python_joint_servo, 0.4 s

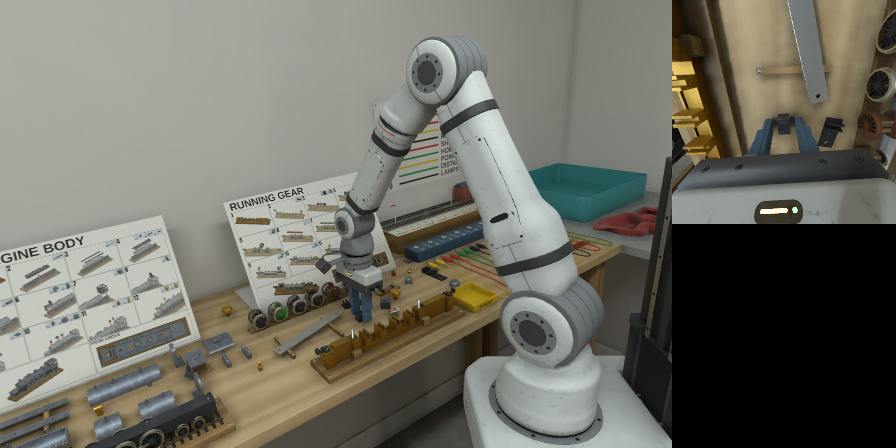R joints 43 22 125 0 33 -85, 367 -282 880, 0 0 -100, 66 -75 0, 32. Torso joints 466. Base. Camera 289 590 1403, 13 -94 -33, -99 -11 -9
arm.servo_j([0.745, 0.382, 2.184, 0.007, 0.577, -1.477])
arm.gripper.move(0.032)
torso.move(0.466)
base.move(0.000, 0.000, 0.000)

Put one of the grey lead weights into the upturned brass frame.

arm.servo_j([0.744, 0.385, 2.185, 0.007, 0.572, -1.477])
arm.gripper.move(0.000)
